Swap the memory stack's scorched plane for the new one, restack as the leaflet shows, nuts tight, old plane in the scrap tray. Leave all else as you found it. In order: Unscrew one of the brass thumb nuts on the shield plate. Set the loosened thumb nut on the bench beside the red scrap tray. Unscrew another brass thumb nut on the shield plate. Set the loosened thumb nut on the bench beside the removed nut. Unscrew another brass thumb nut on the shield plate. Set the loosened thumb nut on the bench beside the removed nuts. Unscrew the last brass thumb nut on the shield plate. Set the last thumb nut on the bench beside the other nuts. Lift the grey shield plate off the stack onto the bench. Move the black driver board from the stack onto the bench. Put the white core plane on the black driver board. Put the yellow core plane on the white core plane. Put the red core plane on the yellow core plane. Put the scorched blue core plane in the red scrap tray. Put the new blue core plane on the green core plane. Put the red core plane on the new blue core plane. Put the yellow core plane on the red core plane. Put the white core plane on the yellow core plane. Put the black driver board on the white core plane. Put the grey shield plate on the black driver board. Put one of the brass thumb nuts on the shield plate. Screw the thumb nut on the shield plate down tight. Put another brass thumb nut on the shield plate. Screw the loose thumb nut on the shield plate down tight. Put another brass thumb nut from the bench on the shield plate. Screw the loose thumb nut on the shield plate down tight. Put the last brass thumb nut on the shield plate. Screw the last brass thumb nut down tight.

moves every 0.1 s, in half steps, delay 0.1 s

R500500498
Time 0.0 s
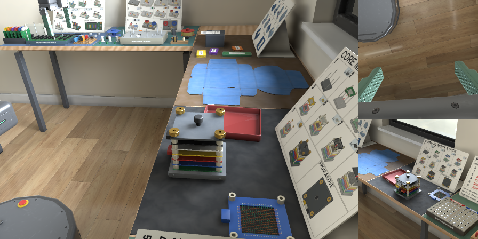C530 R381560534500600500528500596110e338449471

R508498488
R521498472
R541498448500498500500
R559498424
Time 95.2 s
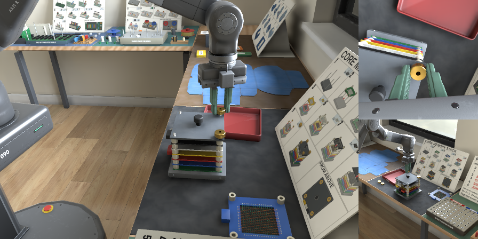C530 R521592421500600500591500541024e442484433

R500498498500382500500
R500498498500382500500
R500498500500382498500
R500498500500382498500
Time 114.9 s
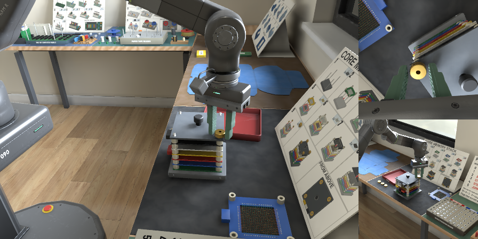C530 R517592394500600500424500565031e442485419

R498498498500618500500
R498500500500618500500
R498500500500618500500
R498498500500618500500
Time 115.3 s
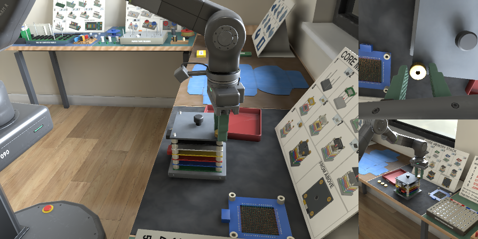C530 R517592394500600500503500600031e442485419

R498498500500618500500
R498498500500616500500
R498498500500616500500
R498498500500618500500
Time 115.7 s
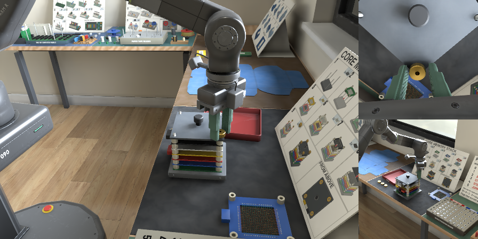C530 R517592394500600500579500561031e442485419

R498498498500618500500
R498498498500618500500
R498498500498618500500
R498498500498618500500
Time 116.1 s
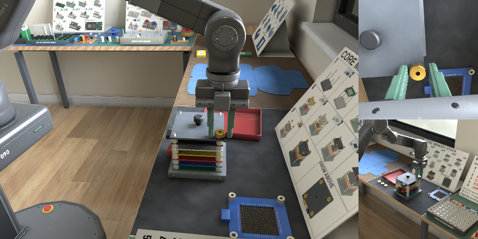C530 R517592394500600500597500476031e442485419

R498498500500610498483
R498498500500570498500
R498498500500518500500
R500500500500456500500
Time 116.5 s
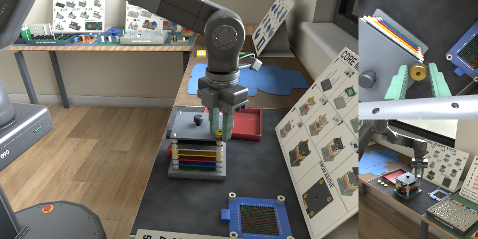C530 R517592394500600500555500416031e442484419

R500500500500408500500
R498500500500386500500
R500500500500380500500
R500500498500380500500
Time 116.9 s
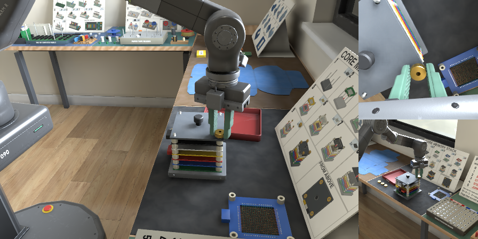C530 R517592394500600500595500470023e442485419

R500500498502382500500
R500500500502382500500
R500500500500382500500
R502500500500382498500
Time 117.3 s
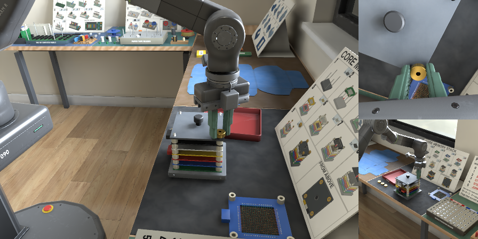C530 R517592394500600500583500556023e442485419

R502500500500382498500
R502500500500380498500
R502500500500380498500
R502500500500382498500
